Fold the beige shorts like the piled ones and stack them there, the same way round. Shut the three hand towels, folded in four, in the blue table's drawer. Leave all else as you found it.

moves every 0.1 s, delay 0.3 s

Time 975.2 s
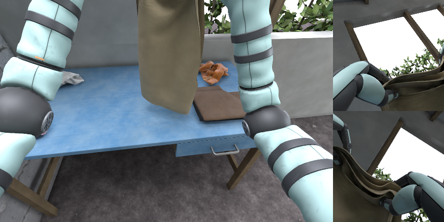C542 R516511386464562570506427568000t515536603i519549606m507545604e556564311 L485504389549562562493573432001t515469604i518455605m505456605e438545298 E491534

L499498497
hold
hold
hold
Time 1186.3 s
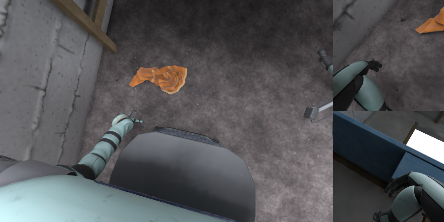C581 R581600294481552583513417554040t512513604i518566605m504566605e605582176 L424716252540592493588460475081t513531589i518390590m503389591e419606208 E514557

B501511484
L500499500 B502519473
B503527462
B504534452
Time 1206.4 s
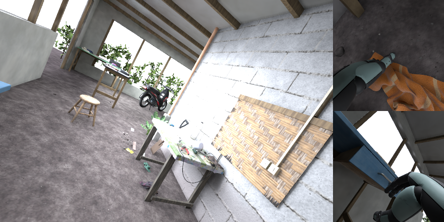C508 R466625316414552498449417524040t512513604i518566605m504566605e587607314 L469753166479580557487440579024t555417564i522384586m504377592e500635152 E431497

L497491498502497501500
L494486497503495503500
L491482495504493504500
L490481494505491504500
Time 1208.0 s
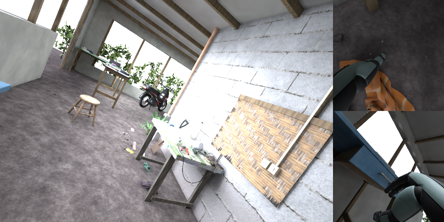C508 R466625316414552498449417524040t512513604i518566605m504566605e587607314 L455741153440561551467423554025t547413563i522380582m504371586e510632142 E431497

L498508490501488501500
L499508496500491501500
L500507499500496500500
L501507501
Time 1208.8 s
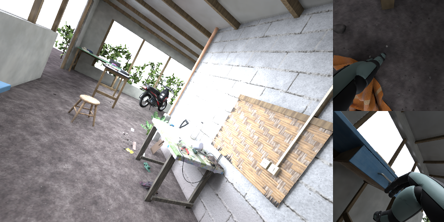C508 R466625316414552498449417524040t512513604i518566605m504566605e587607314 L453748147428560536457421544025t547413563i522380582m504371586e497634146 E431497

L501500500
hold
hold
hold
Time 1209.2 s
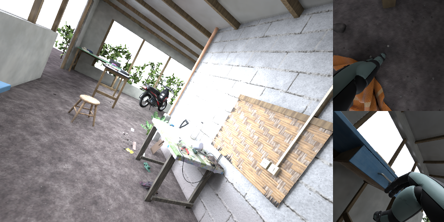C508 R466625316414552498449417524040t512513604i518566605m504566605e587607314 L454750146429560536457422545025t547413563i522380582m504371586e493634147 E431497

E505502
E520510
E542522
E569536
E595549
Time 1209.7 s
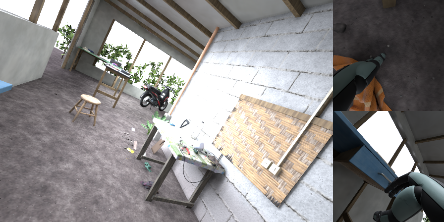C509 R468625317414552501450417526040t512513604i518566605m504566605e589606312 L451749148430560538458422546025t547413563i522380582m504371586e491634147 E433498

E619562
E638572
E654581
E665586
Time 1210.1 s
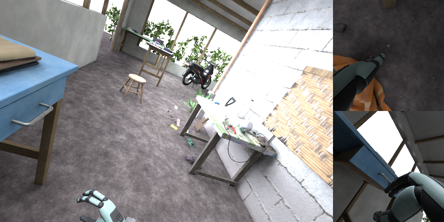C529 R502617322421552534464417543040t512513604i518566605m504566605e611598272 L421741173450560562479422558025t547413563i522380582m504371586e458626157 E454509

E671589
E671589
E666587
E656582
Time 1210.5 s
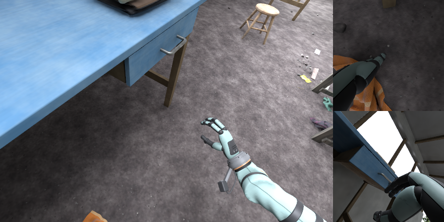C560 R559605306457552574497417556040t512513604i518566605m504566605e616587199 L405730235497560580518422560025t547413563i522380582m504371586e424615200 E494530

E641574
E621563
E597551
E571537
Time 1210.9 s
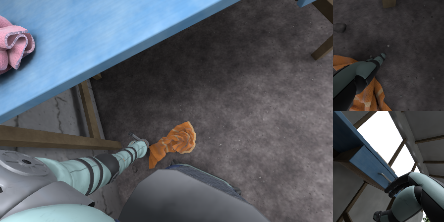C568 R596602261508552585530417547040t512513604i518566605m504566605e580583142 L429726293544560566549422538025t547413563i522380582m504371586e425611254 E535551

E543523
hold
hold
hold
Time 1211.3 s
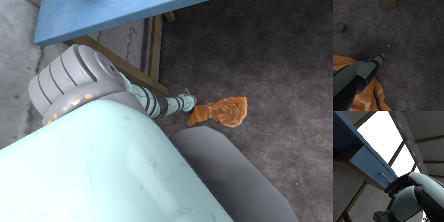C562 R600602229538552577545417534040t512513604i518566605m504566605e544583122 L456727317565560547560422518025t547413563i522380582m504371586e438611282 E556562

hold
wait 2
L502498501
L505498501500500499500
L508498501
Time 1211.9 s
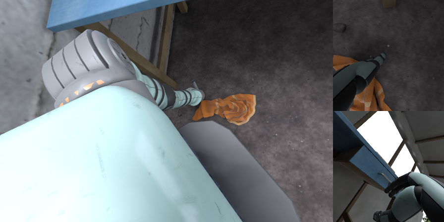C562 R600602226540552576546417533040t512513604i518566605m504566605e541584121 L458727319566560545560422516025t547413563i522380582m504371586e439612284 E557563

L509498501500500498500
L510498500
L510498500500501499500
L511498499500501498500
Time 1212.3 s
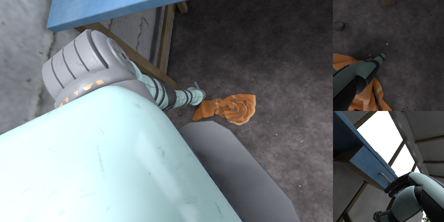C562 R600602226540552576546417533040t512513604i518566605m504566605e541584121 L461726319567559545559421516025t547413563i522380582m504371586e440612285 E557563

L511498498
L510498497499500499500
L511498496499500498500
L510498495499500498500
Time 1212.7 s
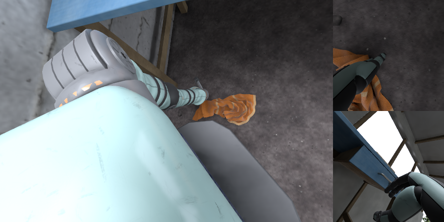C562 R600602226540552576546417533040t512513604i518566605m504566605e541584121 L466726319569557544557419516025t547413563i522380582m504371586e443612285 E557563

L509498494
L506498494499500499500
L502499493
L500500492499500499500
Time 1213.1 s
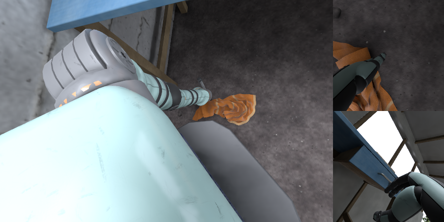C562 R600602226540552576546417533040t512513604i518566605m504566605e541583121 L470726317570557543556419517025t547413563i522380582m504371586e444612283 E557563

L499500491498500500500
L498500490
L498501488499500500500
L499501488498500500500
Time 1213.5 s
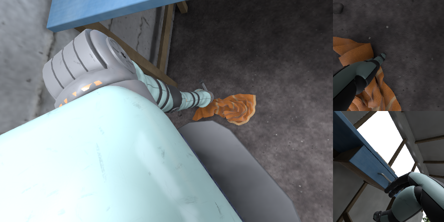C562 R600602226540552576546417533040t512513604i518566605m504566605e541583121 L471727314570557542555418519025t547413563i522380582m504371586e444612282 E557563

L499500489498500500500
L499500489
L498500490498500500500
L498500490
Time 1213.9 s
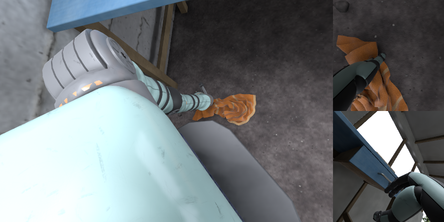C562 R600602226540552576546417533040t512513604i518566605m504566605e541583121 L470728309570558541555419520025t547413563i522380582m504371586e444612281 E557563

L498500490499500500500
L498500490498500500500
L498500490
L498500490498500500500
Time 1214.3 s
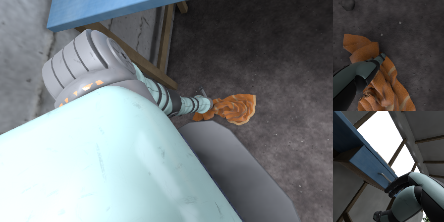C562 R600602226540552576546417533040t512513604i518566605m504566605e541584121 L470729304570559540555420522025t547413563i522380582m504371586e444613278 E557563

L498500490
L498500492499500500500m500500499
L499499495
L499499497
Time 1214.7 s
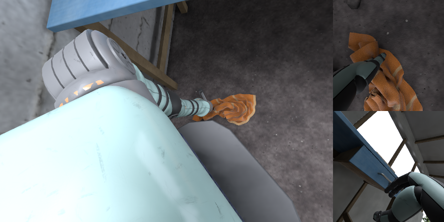C562 R600602226540552576546417533040t512513604i518566605m504566605e541584121 L469729300570561538556421525025t547413563i522380582m504371586e443613277 E557563

hold
Lm499499498
hold
Lm499498498
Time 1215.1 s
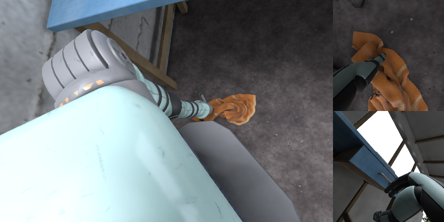C562 R600602226540552576546417533040t512513604i518566605m504566605e541584121 L468730298570561538556421525024t547413563i522380582m504372586e444613277 E557563

hold
L500498501
Lm500500501
hold
L499498500
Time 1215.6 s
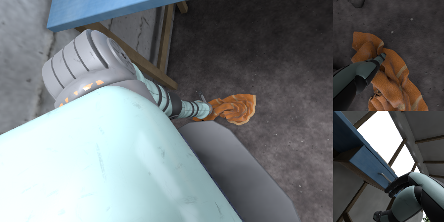C562 R600602226540552576546417533040t512513604i518566605m504566605e541584121 L468730298570561538556421525025t547413563i522380582m503371584e444613277 E557563

hold
hold
L500498498499500500500
L499499496498500500500
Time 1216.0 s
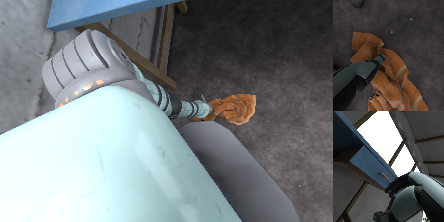C562 R600602226540552576546417533040t512513604i518566605m504566605e541584121 L468730298570561538556421525025t547413563i522380582m503371585e443613277 E557563

L498499495498500499500
L498499494497500499500
L498499493497500499500
L498499493497500499500m500501500
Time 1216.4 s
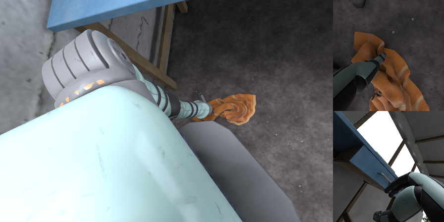C562 R600602226540552576546417533040t512513604i518566605m504566605e541584121 L468730297570562537556421526025t547413563i522380582m504371586e442612277 E557563

L498499492497500499500
L499499492497500498500m500500499
L499499493497500498500
L498499493496500499500
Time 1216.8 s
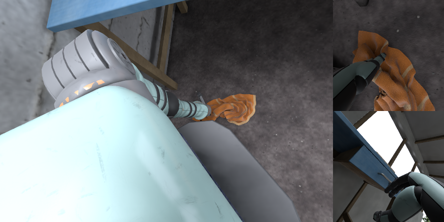C562 R600602226540552576546417533040t512513604i518566605m504566605e541584121 L467730294570562534555422530025t547413563i522380582m504372587e441612278 E557563

L498498492496500499500
L499498492497500498500
L499499492497500498500
L500498493497500499500
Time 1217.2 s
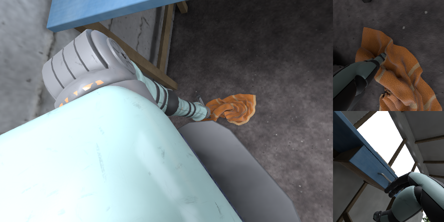C562 R600602226540552576546417533040t512513604i518566605m504566605e541584121 L466730290572562531553422534025t547413563i522380582m504372586e440612280 E557563

L501498492497501499500
L500498492497501498500e505500509
L501498491496500497500e509500513
L499497494496500499500e507499513
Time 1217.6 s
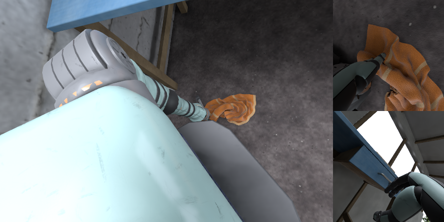C562 R600602226540552576546417533040t512513604i518566605m504566605e541583121 L466730287573562529552423537025t547413563i522380582m504372585e441612281 E557563

L497497496m500501501e504499509
L498497496498500500500m499501501e501499505
Lm498500501e499500503
Lm496499500
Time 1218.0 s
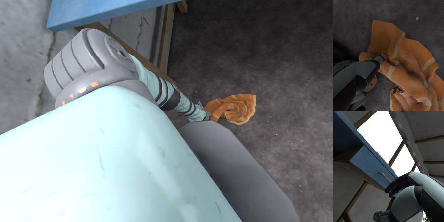C562 R600602226540552576546417533040t512513604i518566605m504566605e541583121 L466730284574562526549423541024t547413563i522380582m505372586e443612286 E557563

Lm496498499
Lm495497497
L501498498499500500500m495498498
L501498497499501500500m494501501
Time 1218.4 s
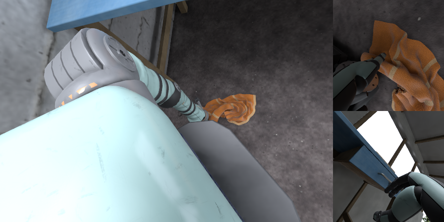C562 R600602226540552576546417533040t512513604i518566605m504566605e541583121 L465730283574562525550424542024t547413563i522380582m506373588e443612286 E557563

L502498496499502499500m494501501
L502496495499504499500
L502495494499505499500m493500499
L502494494499504499500
